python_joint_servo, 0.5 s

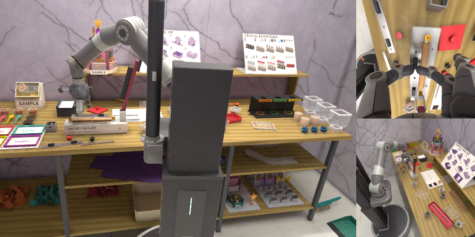R joints -65 42 -10 83 -13 61 31, 410 544 131, 8 0 -100, 99 15 8, 4, tips 0 -16 159, 30 100 174, 0 11 160, -30 94 176. Torso joints 734. Base. Camera -1008 149 739, 91 -8 -40, -6 -100 7
arm.servo_j([-1.142, 0.741, -0.171, 1.449, -0.226, 1.068, 0.544])
arm.gripper.move(0.004)
arm.move_thumb(0.000, -0.016, 0.159)
arm.move_index(0.030, 0.100, 0.174)
arm.move_middle(0.000, 0.011, 0.160)
arm.move_ring(-0.030, 0.094, 0.176)
torso.move(0.734)
base.move(0.000, 0.000, 0.000)

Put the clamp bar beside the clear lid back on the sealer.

arm.servo_j([-1.055, 0.857, -0.163, 1.290, -0.227, 1.105, 0.462])
arm.gripper.move(0.000)
arm.move_thumb(0.000, -0.006, 0.152)
arm.move_index(0.030, 0.101, 0.174)
arm.move_middle(0.000, -0.002, 0.151)
arm.move_ring(-0.030, 0.095, 0.176)
